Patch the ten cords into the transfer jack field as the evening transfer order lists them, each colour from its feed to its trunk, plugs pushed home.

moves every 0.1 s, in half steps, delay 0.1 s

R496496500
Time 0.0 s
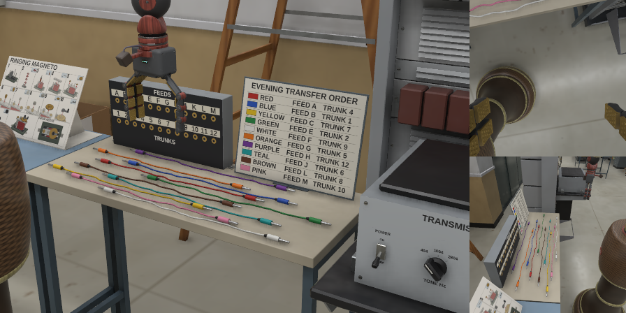C522 R455615591501600500575499434132e375478597

R493496505
R488496512
R478494525
R468494540500498500500
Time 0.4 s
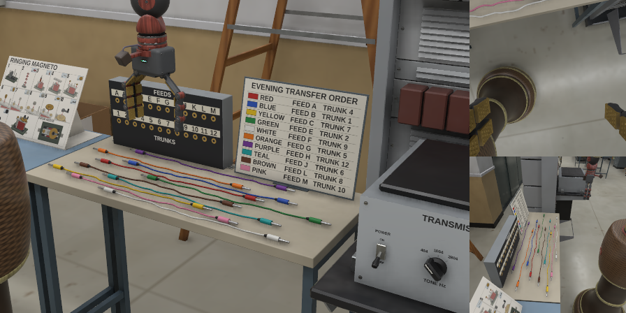C522 R454614593501600500575499434132e374477598

R454492559
R443490575500496500500
R432490589
R427490598500496500500
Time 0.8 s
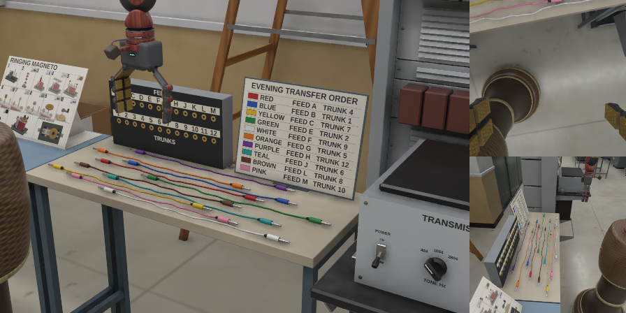C522 R445613606501600499576499435132e368475602

R423488604501496502500
R423488604503494501500
R421490604
R421490603503496501500
